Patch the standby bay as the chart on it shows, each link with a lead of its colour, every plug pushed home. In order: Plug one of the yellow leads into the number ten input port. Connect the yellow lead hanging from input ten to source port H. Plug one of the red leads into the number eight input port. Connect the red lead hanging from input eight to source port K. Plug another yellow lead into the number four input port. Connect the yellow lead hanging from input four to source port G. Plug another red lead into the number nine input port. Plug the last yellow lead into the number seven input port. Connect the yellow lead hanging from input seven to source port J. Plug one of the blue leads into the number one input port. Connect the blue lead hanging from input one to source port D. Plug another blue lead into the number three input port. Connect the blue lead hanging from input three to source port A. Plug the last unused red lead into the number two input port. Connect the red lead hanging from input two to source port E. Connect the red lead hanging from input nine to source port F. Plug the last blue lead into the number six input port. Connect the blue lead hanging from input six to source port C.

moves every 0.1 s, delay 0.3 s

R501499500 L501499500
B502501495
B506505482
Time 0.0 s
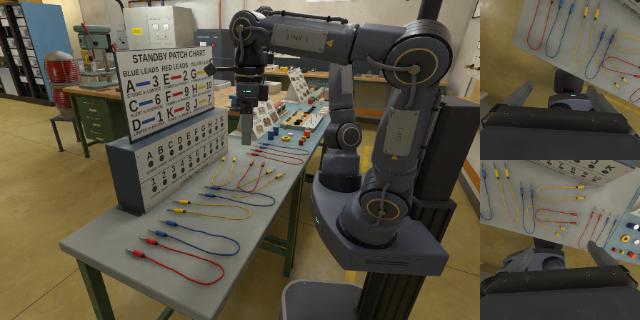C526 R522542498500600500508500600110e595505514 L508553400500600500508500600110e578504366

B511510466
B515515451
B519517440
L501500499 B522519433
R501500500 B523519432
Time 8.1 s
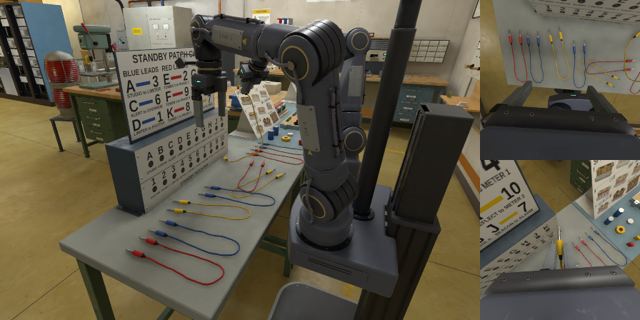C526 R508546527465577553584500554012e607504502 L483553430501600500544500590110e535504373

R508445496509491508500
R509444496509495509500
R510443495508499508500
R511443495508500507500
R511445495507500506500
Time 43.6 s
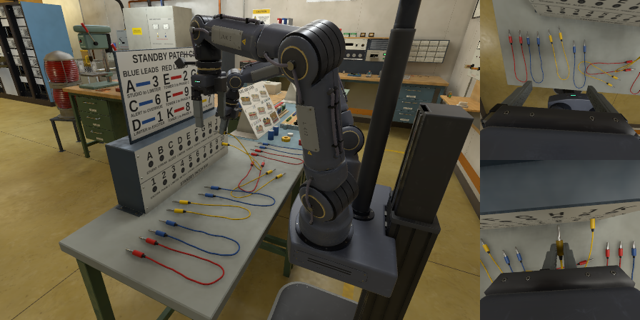C526 R484592514477597512543499590012e572512508 L483553430500600500544500590110e535504373

R501500500
hold
hold
R497500502500501501500
R492500504
R489500506
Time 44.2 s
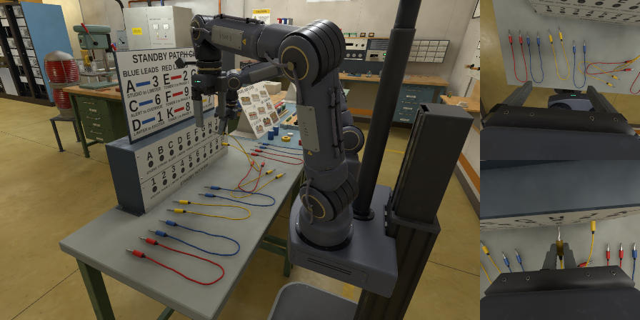C526 R483593515476596512543499590012e572513509 L483553430500600500544500590110e535504373

R488499507
R487499507
R486499507
R485500508500500501500e488510505
R484499509
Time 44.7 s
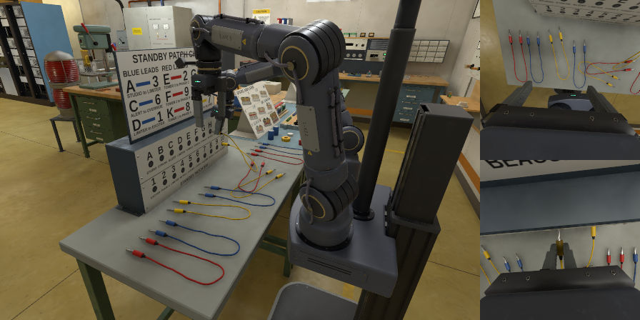C526 R478593517477597512544500590012e567515509 L483553430500600500544500590110e535504373

hold
R493499504
hold
hold
R498499502
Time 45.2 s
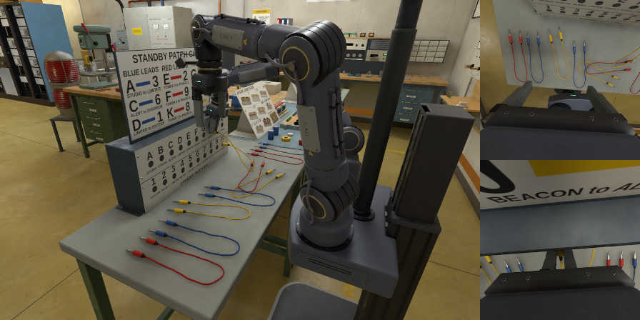C526 R474593519478597511544500590013e563518511 L483553430500600500544500590110e535505373

R501499500
R502499500
R501499500501500501513
hold
R501499500
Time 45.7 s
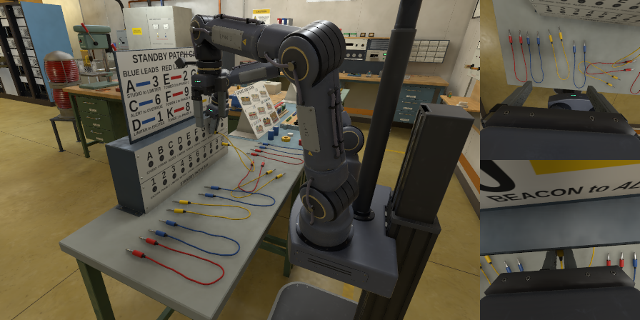C526 R474593519477597511544500590013e564518510 L483553430501600500543500590110e535505373

R502499499500500501500
hold
hold
hold
R506488497500502501500
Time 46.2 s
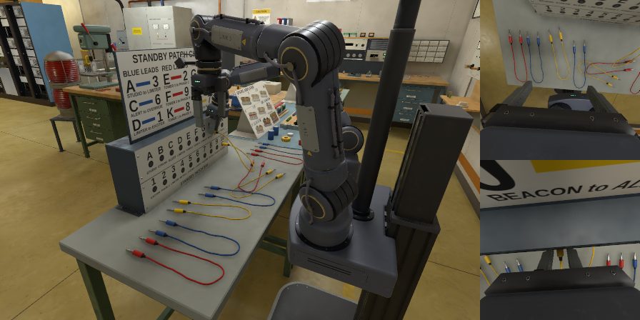C526 R474593519476596512544500590026e564517510 L483553430500600500544500590110e535505373

R514478494501505502500
R529478493503512505500
R541486494505520507500
R547496496506525508500
R548506498508528508500
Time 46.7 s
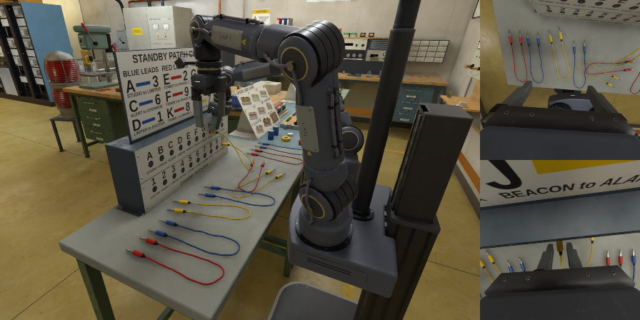C526 R478587518475596514549500587026e572512508 L483553430501600500544500590110e535505373

R546512500509528508500
R544514500509528507500
R544515501510529506500
R544516501511529505500
R544518501511529503500
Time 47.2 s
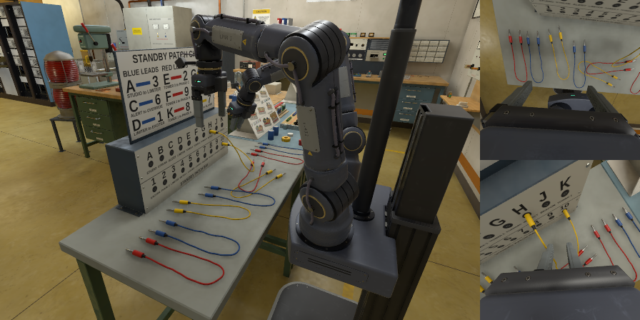C526 R502589516473588540583500555026e590505500 L483553430501600500544500590110e535505373

R544523501512529502500
R536530501512528501500
R528536502511526500500
R514534502508521499500
R504527502505514499500e457516491
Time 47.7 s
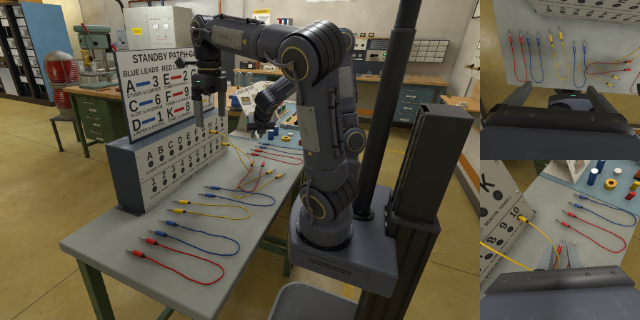C526 R525599517496575566600500506026e582505494 L483553430500600500544500590110e535505373

R500519502503508500500
R499512501501503500500
R499506500500501500500
R500502500
hold
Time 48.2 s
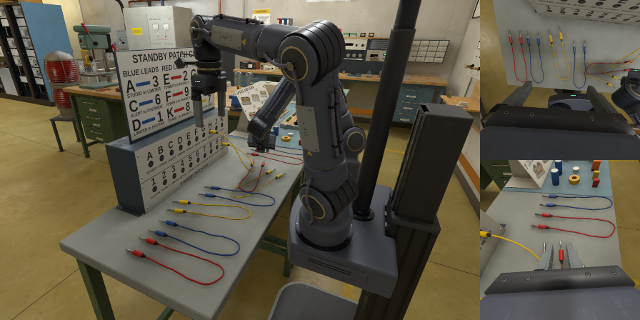C526 R530614518517567573597500477026e563511488 L483553430500600500544500590110e535504373

hold
R501507500
R502515500
R502519500
R501518500
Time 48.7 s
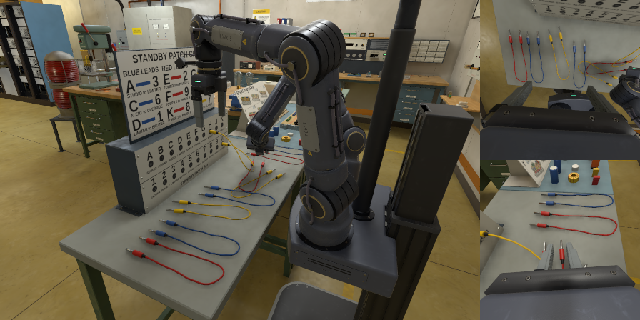C526 R529616518517567572597500477026e561512488 L483553430500600500544500590110e535504373

R501519499
R501519499500501500500
R501518500
R501515500
R501509499
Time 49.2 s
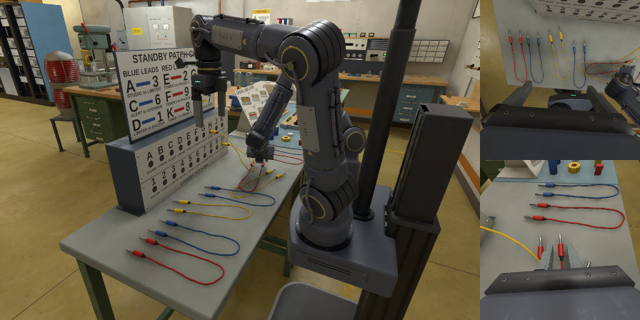C526 R530627518518567572597500476026e552517486 L483553430500600500544500590110e535504373

hold
R501499500
R501499500499500500474
hold
hold
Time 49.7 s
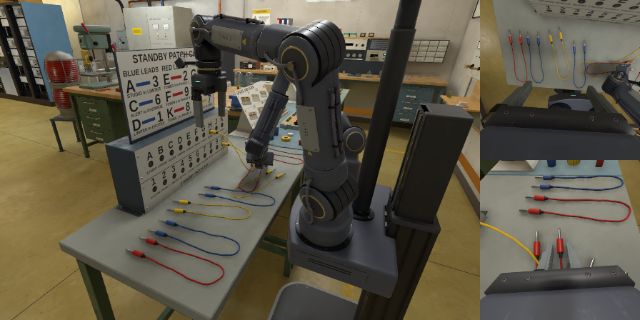C526 R530631518518567572597500476026e548520485 L483553430500600500544500590110e535504373

hold
hold
hold
hold
hold
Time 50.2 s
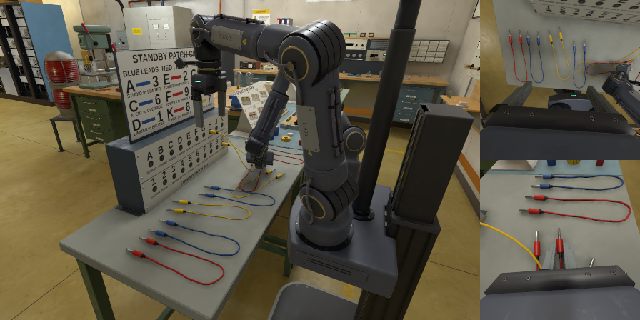C526 R530631518518567572597500476013e549520485 L483553430500600500544500590110e535504373

R504486499500499500500
R507472497500497500500
R510459495500491500500
R510450495501486500500
R510445495501485500500
R510446494501487500500
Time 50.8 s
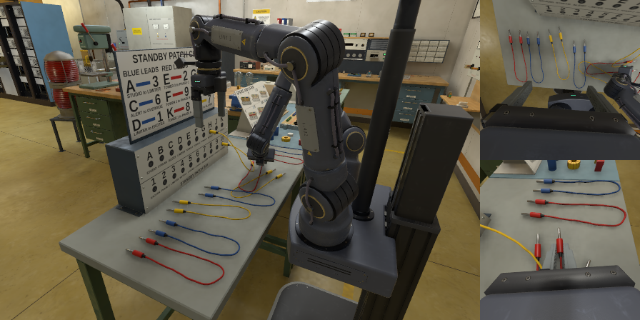C526 R531624517515568572598500479013e559513487 L483553430501600500544500590110e535504373

R507444493500486500500
R504446492500484500500
R499448490501483500500
R496450489501482500500
R493454489501482500500
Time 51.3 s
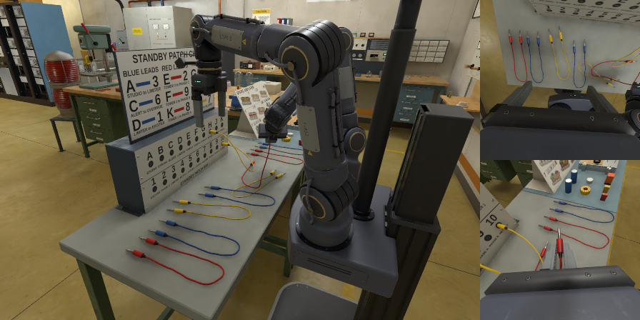C526 R535595514494568574600500507013e596503495 L483553430501600500544500590110e535504373

R492458490502482500500
R490460489503481501500
R489463489503481501500
R488464488502481502500
R488467489502481502500
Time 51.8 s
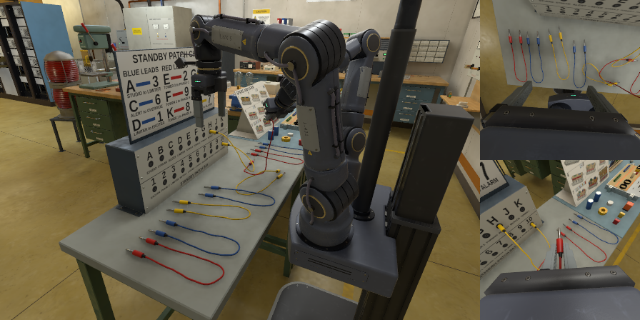C526 R532570508470566569591500540013e617506503 L483553430501600500544500590110e535504373

R488467488502480502500
R488468488502481502500
R489468489502481502500
R489465489502481502500
R490463489501481503500
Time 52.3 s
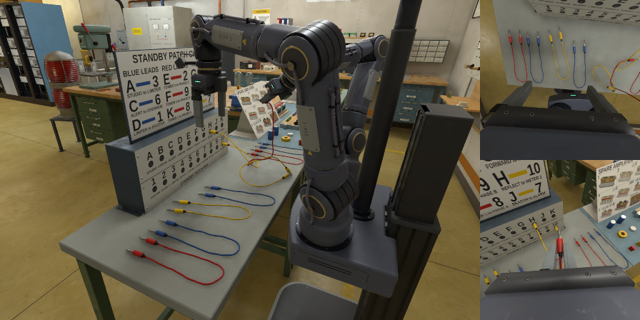C526 R525551502445562556571500570013e626510508 L483553430500600500544500590110e535504373

R491460489501482503500
R492456490502484504500
R492451490502486504500
R493447492502491504500
R495445494502495504500
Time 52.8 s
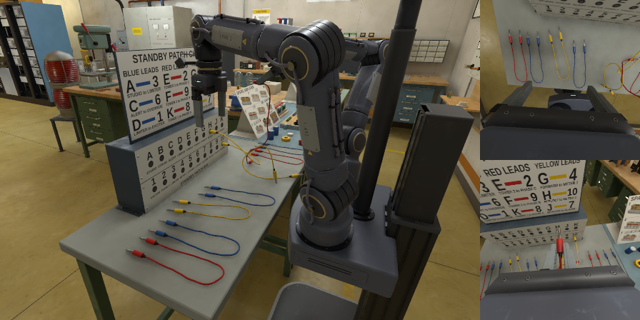C526 R519532497427558535543500590013e631513511 L483553430500600500544500590110e535504373

R498444497501498504500
R500443498501499504500
R500444499501500503500
R500445500
R501456499
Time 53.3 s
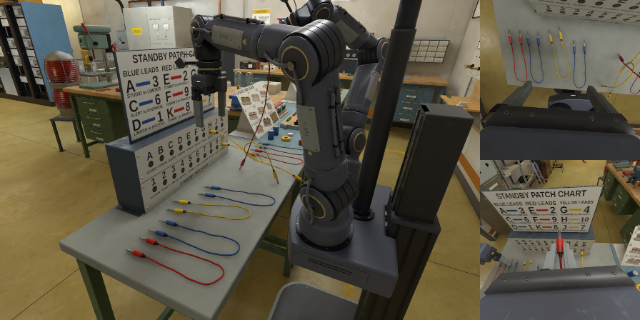C526 R516503494419552527532500595013e624509508 L483553430500600500544500590110e535504373

R501468499501500501500
R501484500
hold
hold
hold
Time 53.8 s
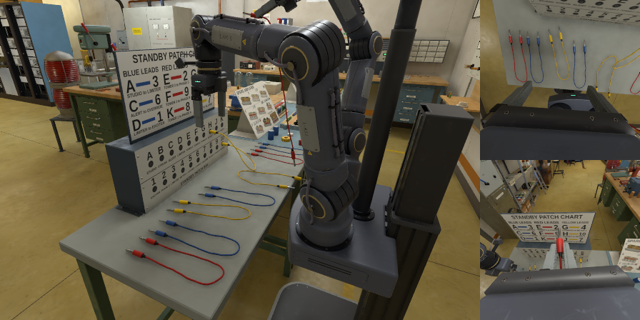C526 R516480494418550527531500595013e614505502 L483553430500600500544500590110e535504373

hold
hold
R502499499
hold
hold
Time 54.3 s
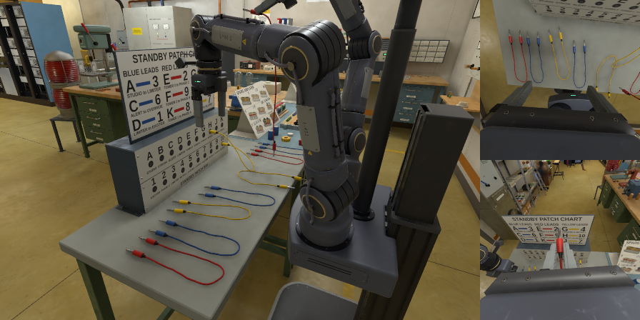C526 R516480494418550527531500595013e614505502 L483553430500600500544500590110e535504373

hold
hold
hold
hold
hold
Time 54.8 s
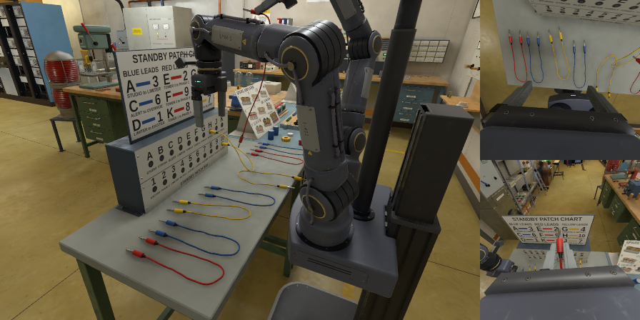C526 R516480494418550527531500595013e614505502 L483553430500600500544500590110e535504373

hold
hold
hold
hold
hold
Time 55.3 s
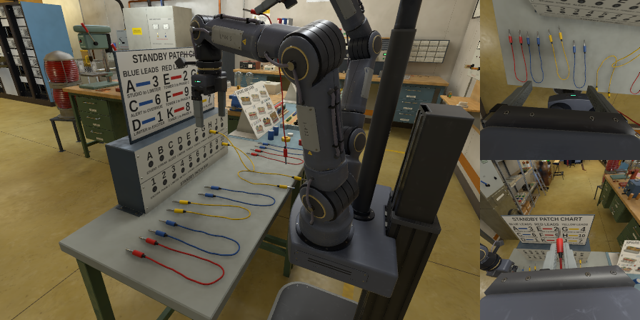C526 R516480494418550527531500595013e614505502 L483553430500600500544500590110e535504373

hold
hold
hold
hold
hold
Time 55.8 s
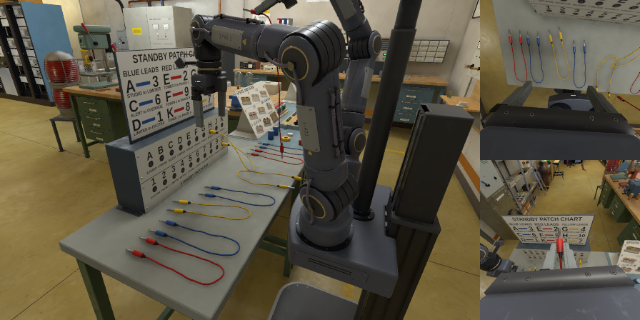C526 R516480494418550527531500595013e614505502 L483553430500600500544500590110e535504373

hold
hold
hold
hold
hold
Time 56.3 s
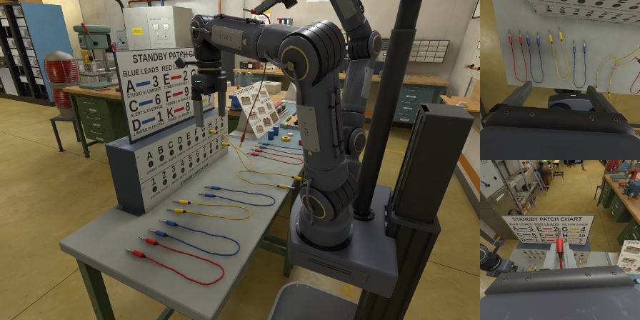C526 R516480494418550527531500595013e614505502 L483553430500600500544500590110e535504373

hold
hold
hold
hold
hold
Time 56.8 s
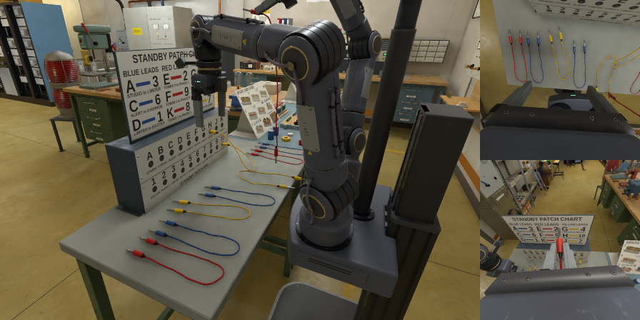C526 R516480494418550527531500595013e614505502 L483553430500600500544500590110e535504373

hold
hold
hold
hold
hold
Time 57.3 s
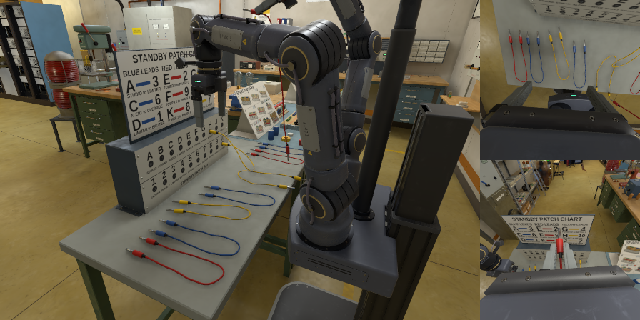C526 R516480494418550527531500595013e614505502 L483553430500600500544500590110e535504373

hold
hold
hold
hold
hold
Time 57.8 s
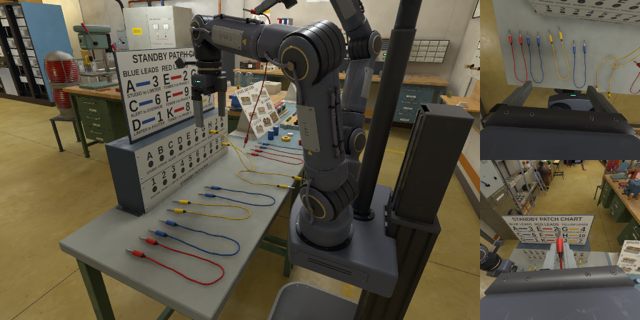C526 R516480494418550527531500595013e614505502 L483553430500600500544500590110e535504373

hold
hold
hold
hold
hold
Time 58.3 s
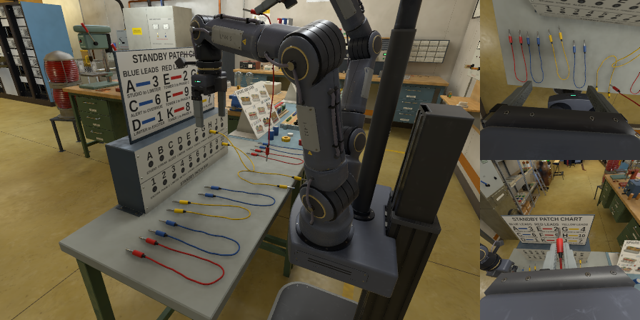C526 R516480494418550527531500595013e614505502 L483553430500600500544500590110e535504373

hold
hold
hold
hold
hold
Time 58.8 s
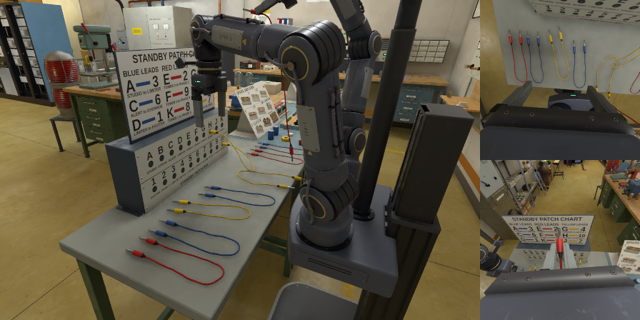C526 R516480494418550527531500595013e614505502 L483553430500600500544500590110e535504373

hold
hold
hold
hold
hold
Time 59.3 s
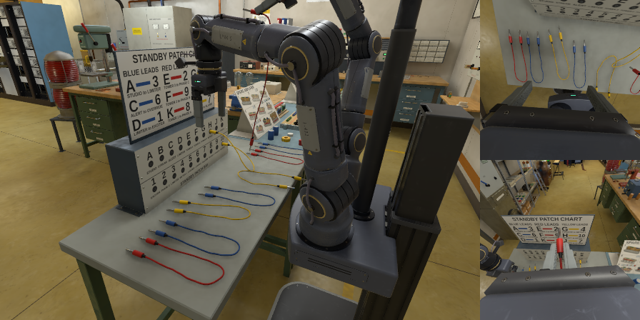C526 R516480494418550527531500595013e614505502 L483553430500600500544500590110e535504373

R505499510500506501500
R510499521500512501500
R514500528500516500500
R516500532500519499500
R516500534500520500500
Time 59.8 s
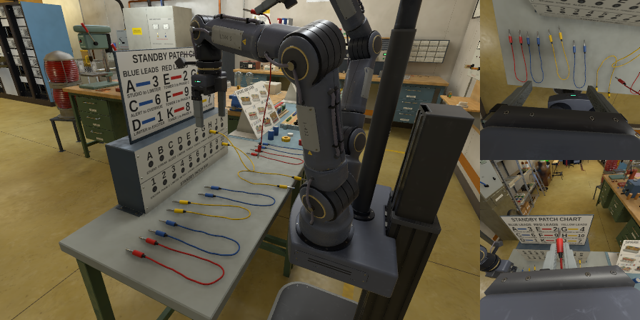C526 R517480497419549532537500593013e615505503 L483553430500600500544500590110e535504373

R516500533500519500500
R517501534500519500500
R517501533500519500500
R517501533500520500500
R517501532500520500500
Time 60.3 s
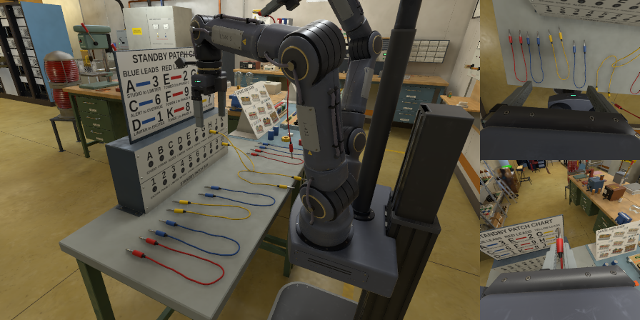C526 R525480514434550557566500576013e615505503 L483553430500600500544500590110e535504373

R517503531500519500500
R518506531500519500500
R518510532500519500500
R517516530500518500500
R513529524500515500500
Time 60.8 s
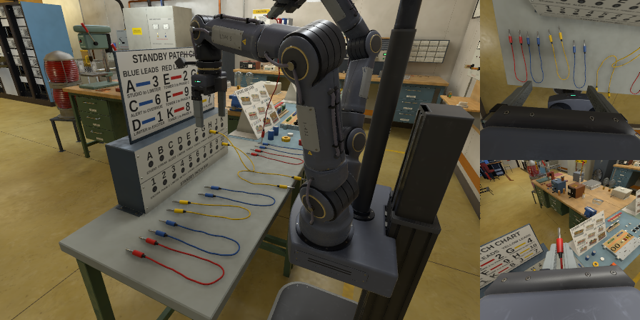C526 R534481532459550576588501548013e614505502 L483553430500600500544500590110e535504373

R508541515499509499500
R498546498498499499500
R489547482497490499500
R483544473497484499500e518509511
R481538470497482499500
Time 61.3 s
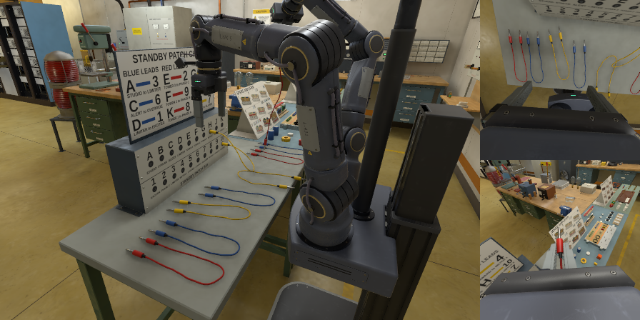C526 R539497545479551584597500524013e620507504 L483553430500600500544500590110e535504373

R480534468497481499500
R481530468497481499500
R481529467497480499500
R481527467498480499500
R481526468498481499500
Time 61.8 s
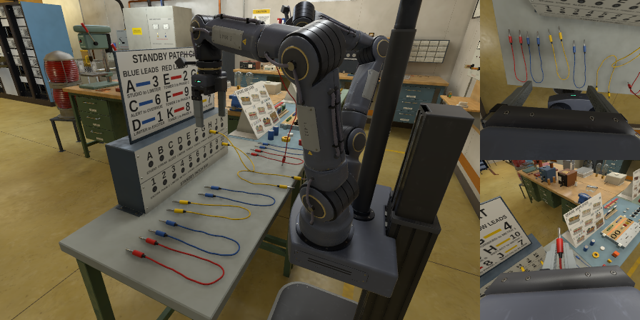C526 R529518530457555572586500552013e627510508 L483553430500600500544500590110e535505373

R482525468498481498500
R482524468499481498500
R482524467499481498500
R483525467498481498500
R483528467498480498500
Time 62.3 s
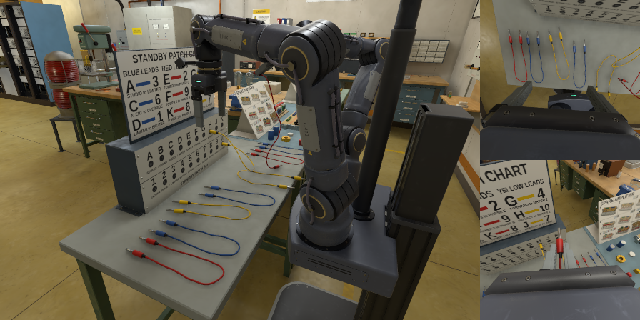C526 R519533513436558550562500578013e629512510 L483553430500600500544500590110e535505373

R483531468499481498500
R483534468499482498500
R484540470499485497500
R486546474499490497500
R491551484499498497500
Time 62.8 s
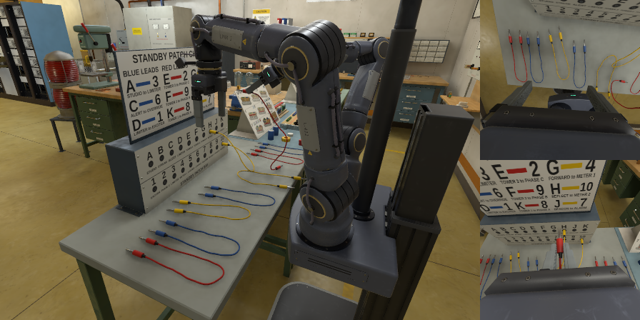C526 R509549496425562525532500595013e625510508 L483553430500600500544500590110e535504373

R496553496499505497500
R501552508500509498500
R503552517500511499500
R498550522500511500500e462492479
R491547522500509500500e452494474
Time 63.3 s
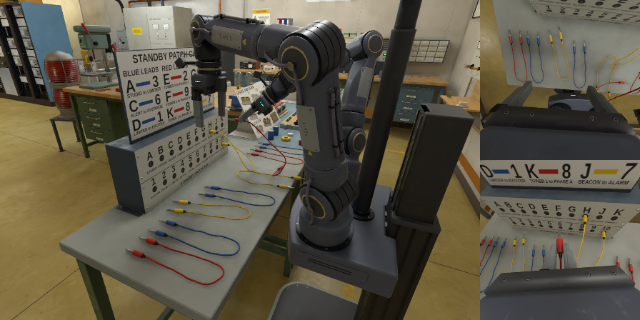C526 R503575488428566519526501597013e611504501 L483553430500600500544500590110e535504373

R481541519500506500500
R473536518500504500500
R470531517500503500500
R472526516499502500500
R476520516499502501500
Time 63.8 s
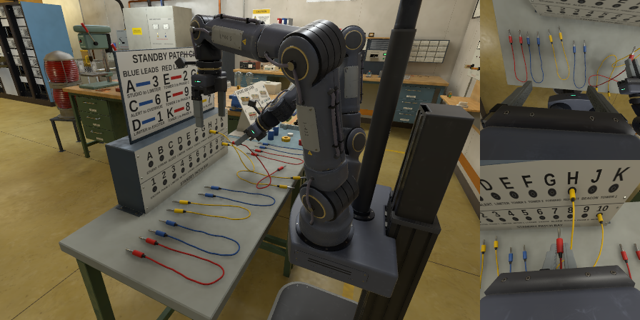C526 R497600499432567530540500591013e585503490 L483553430500600500544500590110e535504373

R481515516500502501500
R487511517
R494507517
R499504514
R501501511
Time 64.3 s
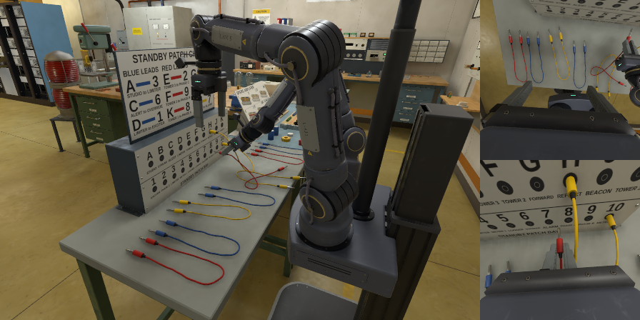C526 R484613508434568532544500590013e567509492 L483553430500600500544500590110e535504373

R501500506
R501500503
hold
hold
hold
